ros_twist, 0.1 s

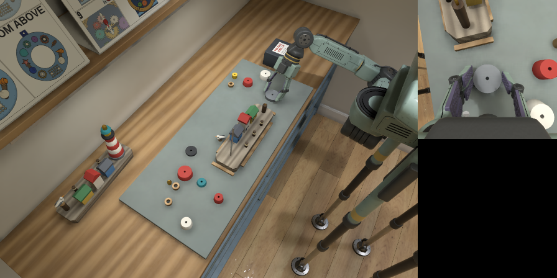R 582 -164 41, 12 47 -88, 97 -25 0, 59. Base. Camera 320 730 977, 32 -48 -82, -84 -54 -1

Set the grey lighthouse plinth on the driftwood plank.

twist: {linear: {x: 0.000, y: 0.000, z: 0.070}, angular: {x: 0.00, y: 0.00, z: 0.00}}
gripper: {position: 0.047}
cmd_vel: {linear: {x: 0.000, y: 0.000}, angular: {z: 0.00}}
